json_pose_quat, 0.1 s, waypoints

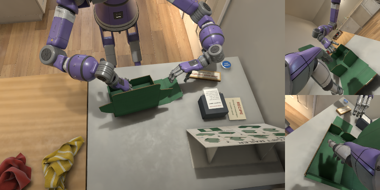R 448 -81 97, -3 -34 -94, 7 94 -35, 0, tips 65 96 79, 23 81 105, 5 84 111, -13 79 106. L 454 243 122, 24 -43 -87, 6 90 -43, 82, tips 15 1 124, 21 -96 126, 4 -96 125, -12 -98 122. Base. Camera 963 -50 1030, -45 9 -89, 21 98 -1
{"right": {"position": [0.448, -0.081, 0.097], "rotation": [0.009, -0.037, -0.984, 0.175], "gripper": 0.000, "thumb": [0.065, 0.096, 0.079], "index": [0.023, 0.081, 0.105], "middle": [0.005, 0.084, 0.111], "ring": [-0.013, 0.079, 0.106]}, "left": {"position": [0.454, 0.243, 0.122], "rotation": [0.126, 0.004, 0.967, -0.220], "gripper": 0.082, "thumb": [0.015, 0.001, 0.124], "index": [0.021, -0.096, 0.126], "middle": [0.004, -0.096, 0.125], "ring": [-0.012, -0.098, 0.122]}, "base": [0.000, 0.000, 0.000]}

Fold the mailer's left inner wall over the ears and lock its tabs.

{"right": {"position": [0.450, -0.080, 0.037], "rotation": [0.006, -0.051, -0.984, 0.172], "thumb": [0.064, 0.097, 0.079]}, "left": {"position": [0.450, 0.250, 0.108], "rotation": [0.128, 0.001, 0.962, -0.240], "gripper": 0.046, "thumb": [0.015, -0.020, 0.124], "index": [0.021, -0.078, 0.126], "middle": [0.004, -0.076, 0.125], "ring": [-0.012, -0.079, 0.122]}, "base": [0.000, 0.000, -0.001]}
